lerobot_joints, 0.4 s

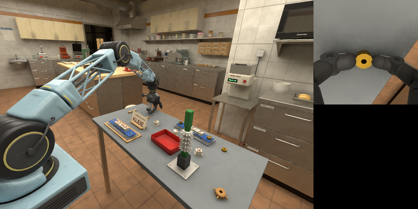R joints -16 61 -5 60 5 56 2, 926 203 805, 5 1 -100, 99 15 5, 23, tips 0 -27 157, 30 109 169, 0 19 160, -30 110 168. Torso joints 440. Camera 30 -464 1313, 76 53 -37, 58 -81 2
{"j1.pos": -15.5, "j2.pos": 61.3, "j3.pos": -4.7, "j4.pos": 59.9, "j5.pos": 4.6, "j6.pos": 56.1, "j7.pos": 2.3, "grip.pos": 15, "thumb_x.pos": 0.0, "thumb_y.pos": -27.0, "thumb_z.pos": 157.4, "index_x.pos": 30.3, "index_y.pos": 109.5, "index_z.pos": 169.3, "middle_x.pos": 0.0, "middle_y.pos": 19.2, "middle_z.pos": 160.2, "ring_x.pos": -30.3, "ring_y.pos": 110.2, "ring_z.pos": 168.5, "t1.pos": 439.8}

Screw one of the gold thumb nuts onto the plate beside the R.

{"j1.pos": -15.7, "j2.pos": 59.7, "j3.pos": -4.8, "j4.pos": 60.1, "j5.pos": 4.5, "j6.pos": 57.3, "j7.pos": 2.3, "grip.pos": 5, "thumb_x.pos": 0.0, "thumb_y.pos": -25.1, "thumb_z.pos": 156.9, "index_x.pos": 30.3, "index_y.pos": 106.6, "index_z.pos": 170.3, "middle_x.pos": 0.0, "middle_y.pos": 14.2, "middle_z.pos": 158.3, "ring_x.pos": -30.3, "ring_y.pos": 104.6, "ring_z.pos": 172.1, "t1.pos": 439.9}
